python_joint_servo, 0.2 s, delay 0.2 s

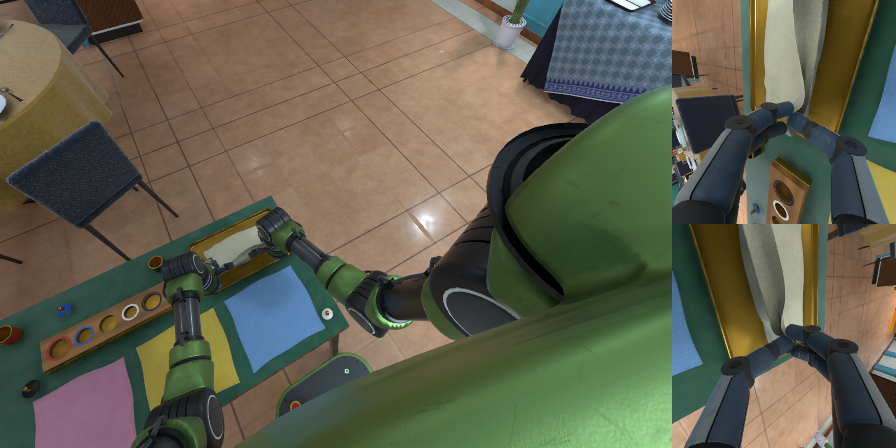R joints -15 11 72 5 -82 11, 598 -82 102, 64 11 -76, 77 -2 64, 0, tips 0 1 144, 12 10 146, -12 14 143. L joints -11 10 73 5 -83 5, 600 107 103, 63 -13 -76, -77 1 -64, 0, tips 0 13 142, 12 2 145, -12 -3 142. Torso joints 818. Base. Head -32 60. Camera 91 -35 1007, 42 -27 -87, -53 -85 0
right.servo_j([-0.260, 0.187, 1.259, 0.092, -1.425, 0.189])
right.gripper.move(0.000)
right.move_thumb(0.000, 0.001, 0.144)
right.move_index(0.012, 0.010, 0.146)
right.move_middle(-0.012, 0.014, 0.143)
left.servo_j([-0.197, 0.178, 1.275, 0.093, -1.443, 0.096])
left.gripper.move(0.000)
left.move_thumb(0.000, 0.013, 0.142)
left.move_index(0.012, 0.002, 0.145)
left.move_middle(-0.012, -0.003, 0.142)
torso.move(0.818)
base.move(0.000, 0.000, 0.000)
head.move(-0.559, 1.047)

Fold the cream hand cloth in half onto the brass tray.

right.servo_j([-0.263, 0.182, 1.205, 0.094, -1.366, 0.186])
right.move_thumb(0.000, 0.021, 0.130)
right.move_index(0.012, -0.010, 0.137)
right.move_middle(-0.012, 0.005, 0.140)
left.servo_j([-0.201, 0.168, 1.235, 0.089, -1.383, 0.096])
left.move_thumb(0.000, -0.004, 0.134)
left.move_index(0.012, 0.019, 0.136)
left.move_middle(-0.012, 0.002, 0.139)
head.move(-0.557, 1.047)
